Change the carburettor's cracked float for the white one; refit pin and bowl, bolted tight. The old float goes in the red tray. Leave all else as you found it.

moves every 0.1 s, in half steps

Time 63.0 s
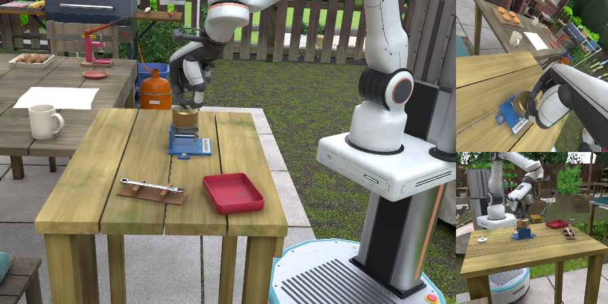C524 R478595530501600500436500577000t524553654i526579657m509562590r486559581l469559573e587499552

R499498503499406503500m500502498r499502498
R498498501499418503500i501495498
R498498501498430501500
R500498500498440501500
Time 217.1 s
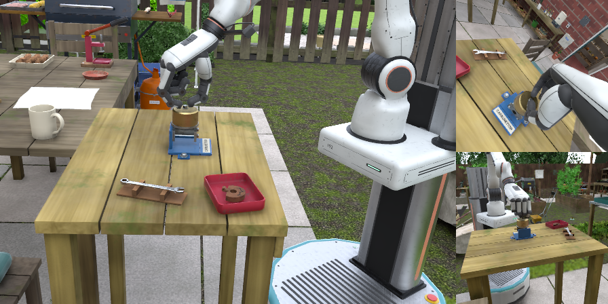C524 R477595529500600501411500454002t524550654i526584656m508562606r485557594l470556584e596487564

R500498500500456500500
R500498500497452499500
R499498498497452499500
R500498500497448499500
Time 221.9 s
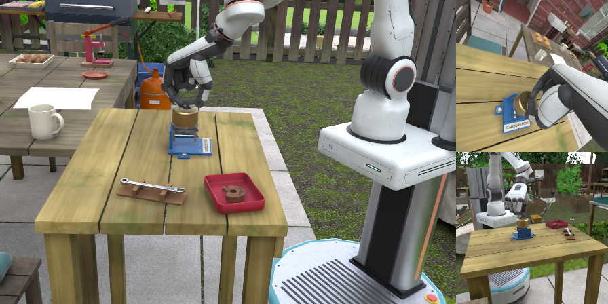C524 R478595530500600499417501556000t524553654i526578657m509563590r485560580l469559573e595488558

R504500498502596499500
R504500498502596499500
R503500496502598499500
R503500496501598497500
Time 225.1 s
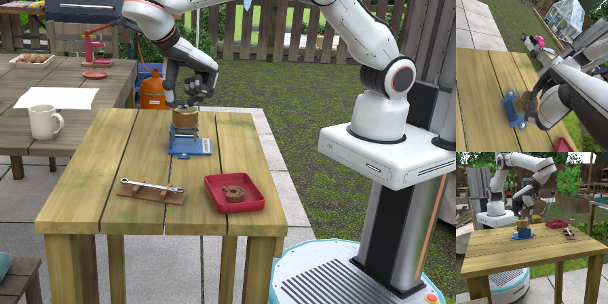C524 R478595529500600500571499571002t524549654i525584657m509562598r486559587l469557578e552516541

R504500503500414500500m500498505l500501504
R503498501500398500500r500500503l500500503
R501496502501394502500m500501502r500500503l501500502
R500496504501394502500m500501502r500500503l501499502
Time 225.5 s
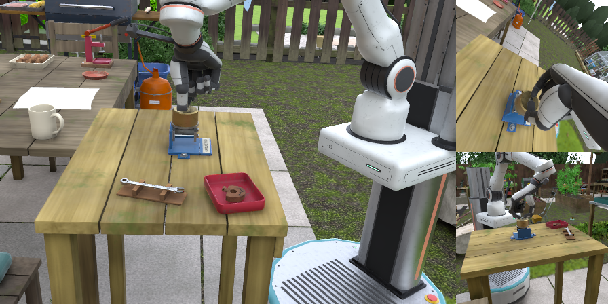C524 R478595529501600500517500599001t524549654i525584657m509559602r486558590l469556583e568502542

R502496504499400503500m500501502
R501496502499402503500m500501502r500499502
R501496502499404503500m500502502
R499496503499404503500
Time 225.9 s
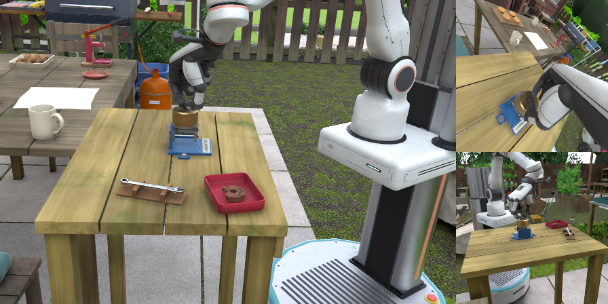C524 R478595529501600500444500583002t524549654i525584657m509561604r486558593l469556584e586491552

R500496504499404503500
R501496502499408503500
R501496502498430501500
R499498503496454502500
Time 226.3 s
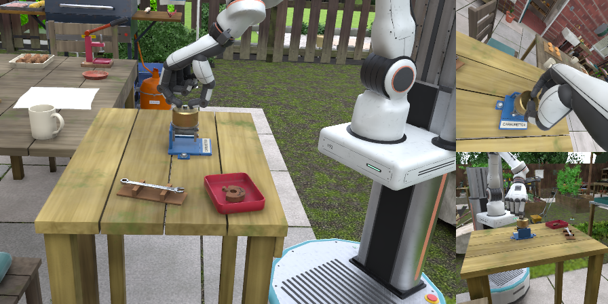C524 R478595529501600501403501523003t524549654i525584657m509562606r486557593l469556584e597487560

R499498503496462502500
R501498502498464501500
R499498503498464501500
R499498503498462501500
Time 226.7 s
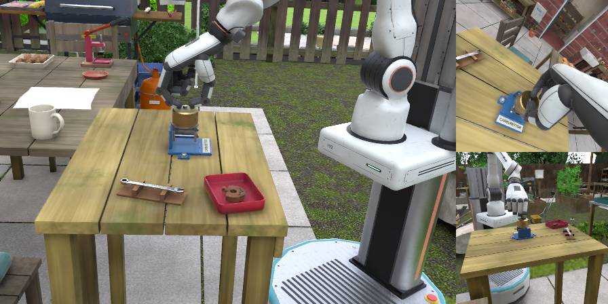C524 R478595529501600501400501495003t524549654i525584657m509562606r486557593l469556584e599486562

R499498503498464501500
R499498503498468501500
R498498501498466501500
R500498500498466501500
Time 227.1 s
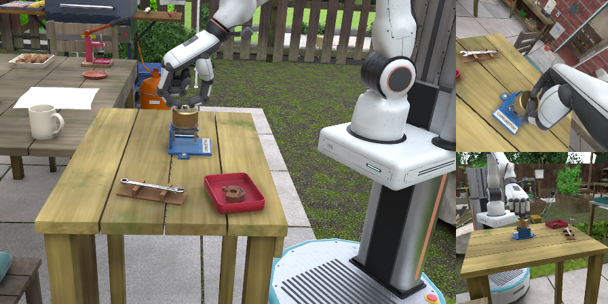C524 R477595529500600501405500468003t524549654i525584657m509562606r486557593l469556584e598487563

R500498500497468499500
R500498500497468499500
R500500500497462499500
R500498500497454499500
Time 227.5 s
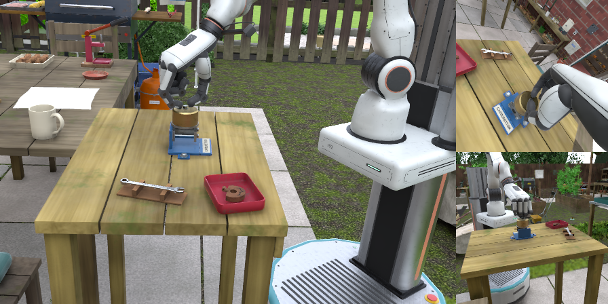C524 R477595529500600501417501444003t524549654i525584657m509562606r486557593l469556584e594487564

R500498500497450499500
R500498500498450501500
R500500500499444498500
R502500499499432498500
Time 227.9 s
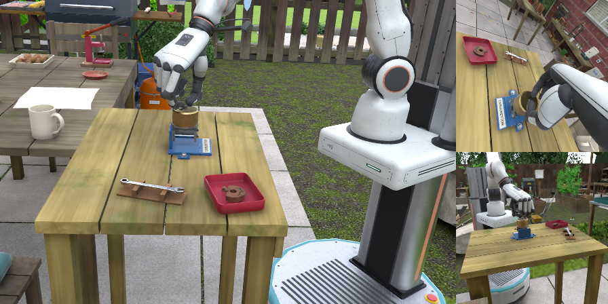C524 R477595529499600501440500420003t524549654i525584657m509562606r486557593l469556584e585490565

R502502499499420498500
R502502499499410498500
R502502499500404496500
R503500501500430496500
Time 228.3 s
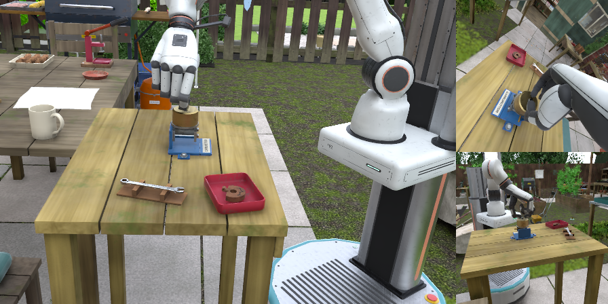C524 R477595528498600500508500400003t524549654i525584657m509562606r486557593l469556584e568498565

R503500501500468496500
hold
R503500501501500497500
hold
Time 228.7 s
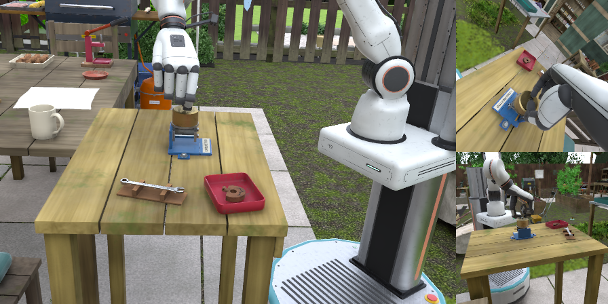C524 R477595528499600500523500403003t524549654i525584657m509562606r486557593l469556584e563501565

Rt500505500i500495500
hold
Ri500495500
Rt501498501i501495500
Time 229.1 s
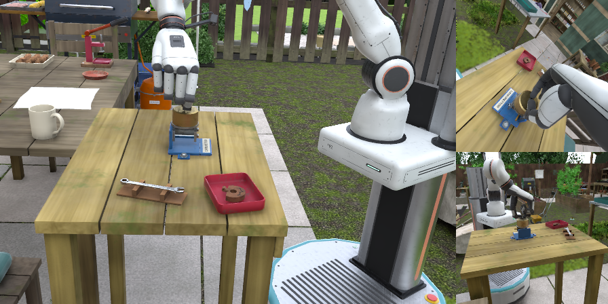C524 R477595528500600500523500403000t524553654i526580657m509562606r486557593l469556584e563502565

R503498501i501495500
Rt501500500i500499499
Rt500503498i500498497m500500498r500500499l501500499
Rt500504498i500497497m500499495r500500496l501500496
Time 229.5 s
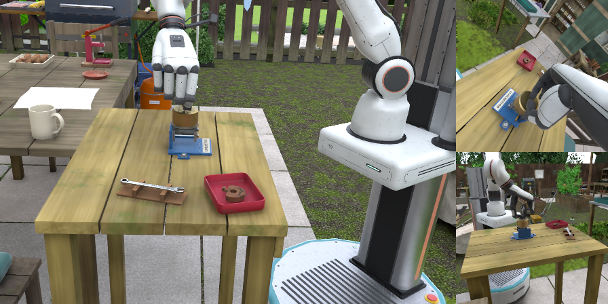C524 R477595528500600500523500403000t525552655i526578656m509562605r486557593l470556584e563502564

Rt500504498
Ri501496499m500500495r500500496l501500496
R501498502500526500500t500502500m500500495r500500496l501501497
R502498504500566500500i500497499r500501496l500501497
